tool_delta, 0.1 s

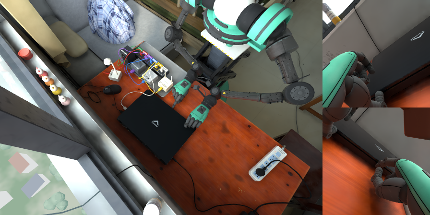R 70 888 438, -32 89 -32, -61 -45 -65, 0, tips 33 77 95, 28 110 121, 5 40 64, -10 38 59, -22 37 55. L 118 850 274, -38 82 -42, 55 57 61, 24, tips 17 -19 107, 16 -73 108, 6 -44 74, -10 -40 66, -22 -39 60. Base. Camera 878, -3 91 41, 100 3 0

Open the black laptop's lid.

R500503497t500501500i500500500m500500500r500500500l501500500 L500497499500500500484t501494497i500500500m500500500r500500499l500500499 B500500500
